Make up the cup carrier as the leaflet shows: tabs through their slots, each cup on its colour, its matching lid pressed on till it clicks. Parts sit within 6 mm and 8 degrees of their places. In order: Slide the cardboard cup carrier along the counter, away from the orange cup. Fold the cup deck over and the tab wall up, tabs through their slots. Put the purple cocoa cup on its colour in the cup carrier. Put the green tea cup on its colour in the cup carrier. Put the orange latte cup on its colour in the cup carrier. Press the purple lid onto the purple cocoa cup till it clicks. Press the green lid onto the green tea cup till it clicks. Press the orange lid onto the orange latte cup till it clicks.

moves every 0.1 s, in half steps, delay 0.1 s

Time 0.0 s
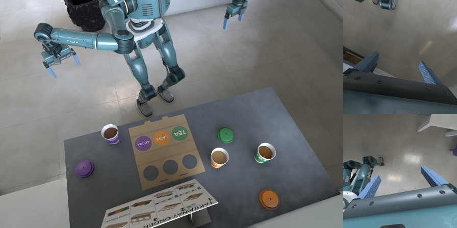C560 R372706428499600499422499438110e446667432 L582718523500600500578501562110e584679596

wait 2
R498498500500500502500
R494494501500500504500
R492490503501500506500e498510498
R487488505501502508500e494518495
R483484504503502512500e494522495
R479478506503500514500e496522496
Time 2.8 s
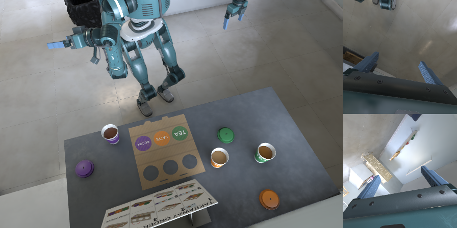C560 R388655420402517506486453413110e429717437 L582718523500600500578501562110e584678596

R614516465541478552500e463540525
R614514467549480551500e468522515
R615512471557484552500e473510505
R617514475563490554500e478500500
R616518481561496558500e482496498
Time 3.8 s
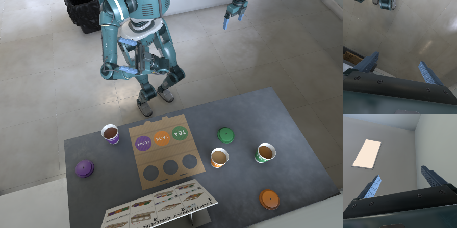C560 R449661415429434477503530405110e419724441 L582718523500600500578500562110e584678596

R602486649435520532500e535458475
R593510654427518527500e532456477
R585536655423516525500e530456479
R574562648420514520500e528454481
R559582634418512514500e528454483
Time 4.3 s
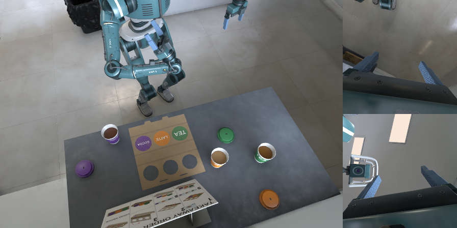C560 R475662453452418531485473405110e427714435 L582718523500600500578500562110e584679596

R543596617415506508500e528450483
R530604599413500505500e530450485
R521604576414496500500e527454489
R513602556418496492500e525458492
R505600535425498483500e519464494
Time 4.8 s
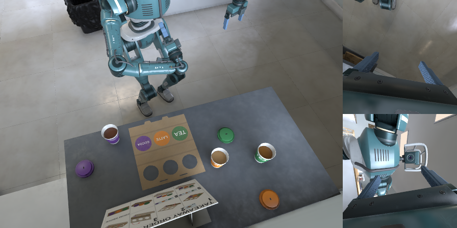C560 R486687481458458581486415449110e434703432 L582718523500600500578500562110e584679596

R500596518435498469500e513472495
R500588502446496458500e507476495
R501580490453492451500
R504574478457488446500
R509570469459486446500
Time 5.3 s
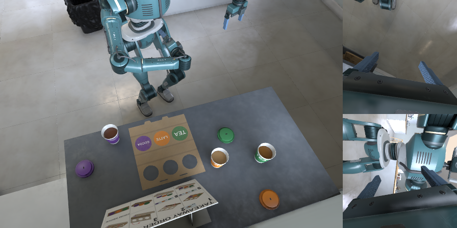C560 R486711485454520587459409499110e437696430 L582718523500600500578500562110e584679596

R514564461461484448500
R517556453463480452500
R521548448462478454500
R526540442462478458500e500496500
R526532440464476460500
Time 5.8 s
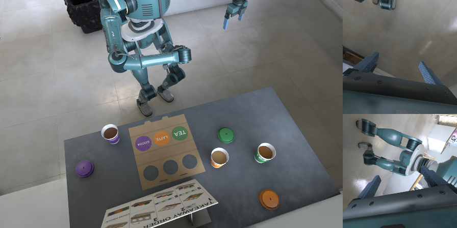C560 R490727474462567564422440516110e437692429 L582718523500600500578501562110e584679596

R526526440465476464500
R528518438465476468500e498490498
R530510437467476471500e498492498
R530504441468478475500e498492498
R528500442468480477500e496492498
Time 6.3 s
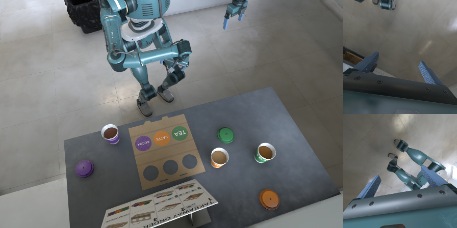C560 R498733458477592531404473510110e437690429 L582718523500600500578500562110e584679596

R525494446470480479500e498498500
R523490448472482481500e498498500
R523488452473484485500e500496500
R520486456475484487500e498490498
R518486460477486490500e498490498
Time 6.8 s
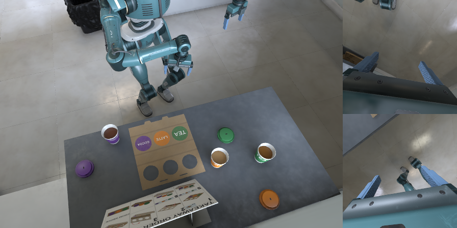C560 R504731444492600503400492498110e436689429 L582718523500600500578501562110e584678596

R515486465481488490500e500498500
R515484469483490492500e498498500
R511488475484490494500e500498500
R508490481486492495500e500500500
R508490485490494495500
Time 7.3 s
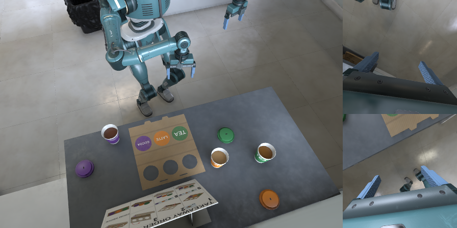C560 R508728435500599485401498488110e436688429 L582718523500600500578501562110e584679596

R505494488494498497500
R503496492496498500500
hold
hold
hold
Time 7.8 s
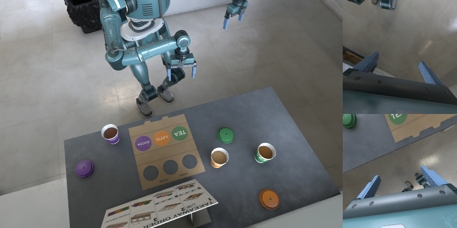C560 R509726432503598479401500485110e436687429 L582718523500600500578501562110e584678596

hold
B502497501
B504492502
B506488503
B507484504
B509480506
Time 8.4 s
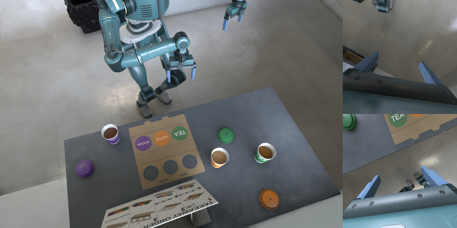C560 R509726429503598479401500484110e435687426 L581718520500600500578501563110e582678594

B511476507
B513474508
B514471508
B515468509
B516465510
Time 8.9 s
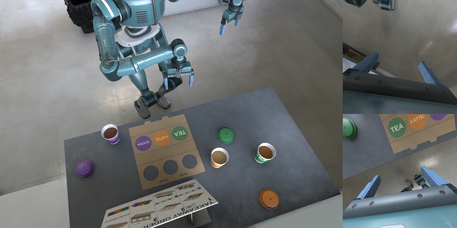C560 R505726417503598479402500481110e433687413 L575718510499600500576501565110e575678585

B518463510
B519462511
B519461511
B519461511
B519461511
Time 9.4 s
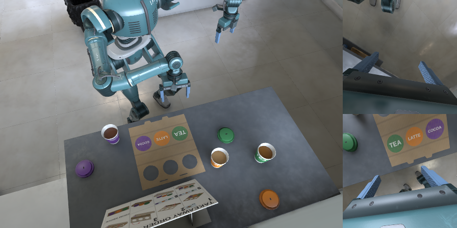C560 R501726400504598480403500478110e429687393 L567718495500600500574501568110e565678570

B519460511
B518461511
B518462511
B517465510
B516467509
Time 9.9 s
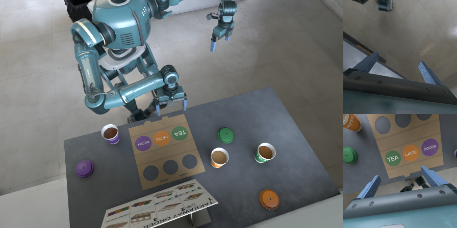C560 R497726381505598480404500474110e425687371 L559718479500600500571500571110e554678554

B515470508
B514471508
B512474508
B510478507
B509482505
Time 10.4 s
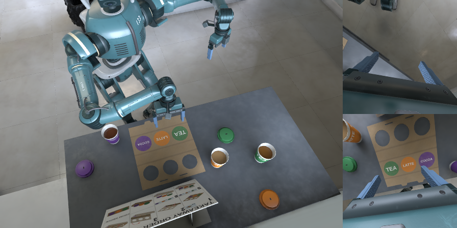C560 R495726367506598480404500471110e423687354 L554718467500600500569500573110e546678541

B507486503
B505490503
B502495502
hold
hold
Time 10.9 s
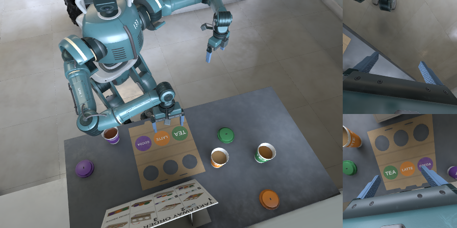C560 R494726362506598480405500470110e423687347 L552718463500600500568500573110e543678535

hold
hold
R492528482500500500480 L484518492501482494460
R484556465 L467536485505464489460
R478578451 L462546486510450486460
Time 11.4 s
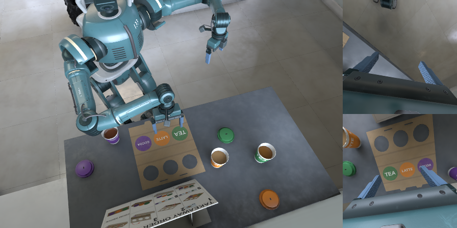C560 R494729360506598480405500470103e422688347 L550720462502600501562498579105e543679535

R479582447 L467548492510442486460
R479578451 L475552500512440486460
R483564461 L482556506514438487460
R489536477 L491556512516438487460
L498556516515438489466
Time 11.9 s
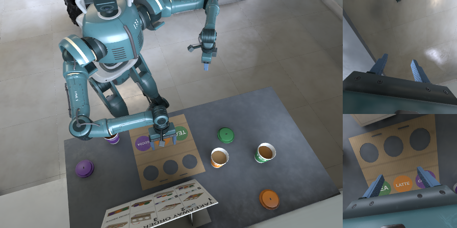C560 R489748348506598480405500470090e412696346 L543733461510598515514483598060e546683528

R500500500 L503556521517440492500
L507554522518440494500
L510554525519438497500
L512552524519438499500e502516486
L509552521518440501500e502514484
